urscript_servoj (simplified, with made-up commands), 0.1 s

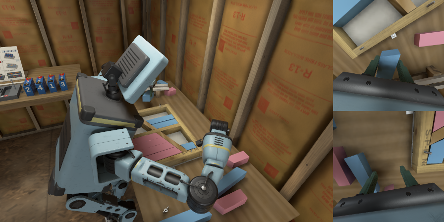R joints 111 53 -77 103 89 -100 44, 504 -287 99, -1 0 -100, -11 99 0, 63. L joints 110 74 -67 124 97 -105 97, 393 354 141, -1 1 -100, -72 69 1, 49. Torso joints 401. Base. Camera 26 -748 843, 35 73 -59, 91 -41 4
right: servoj([1.9456, 0.9263, -1.3359, 1.8059, 1.5563, -1.7390, 0.7642])
right: rq_move(110)
left: servoj([1.9169, 1.2902, -1.1695, 2.1687, 1.7005, -1.8271, 1.6975])
left: rq_move(142)
set_torso([0.401])
set_base([0.000, 0.000, 0.0000])

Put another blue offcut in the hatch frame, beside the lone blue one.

right: servoj([1.9703, 0.9258, -1.3663, 1.6733, 1.5422, -1.7164, 0.6170])
left: servoj([1.9276, 1.0890, -1.1837, 2.1139, 1.6724, -1.8418, 1.7125])
left: rq_move(147)
set_base([0.000, 0.000, -0.0002])
